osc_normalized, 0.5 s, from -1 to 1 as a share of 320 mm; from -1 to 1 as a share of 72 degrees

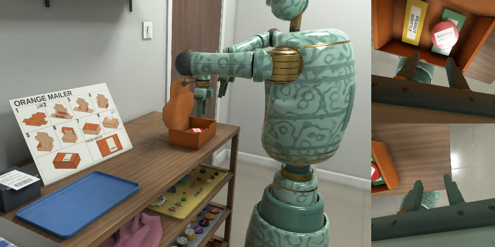R 434 -258 172, 16 0 -99, 3 -100 0, 40. L 441 -14 130, 0 -1 -100, 10 -99 1, 50. Base. Camera -104 1320 535, 40 -86 -30, -90 -43 3

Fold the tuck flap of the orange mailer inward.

[0.025, 0.150, 0.138, -0.027, 0.032, 0.347, 0.27, 0.021, 0.208, 0.070, -0.121, -0.134, -0.303, 0.15, 0.000, 0.000, -0.001]
